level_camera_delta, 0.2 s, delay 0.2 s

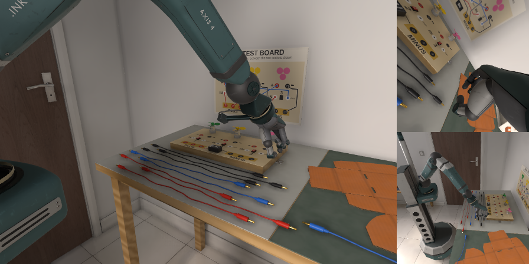R 210 272 604, 24 96 -16, 65 -4 75, 10, tips 17 29 106, 18 65 108, 6 43 74. Base. Camera 364, -1 31 95, 100 3 0

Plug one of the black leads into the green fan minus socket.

R502559489497499501499t500500500i500499499m500500500 B500500500
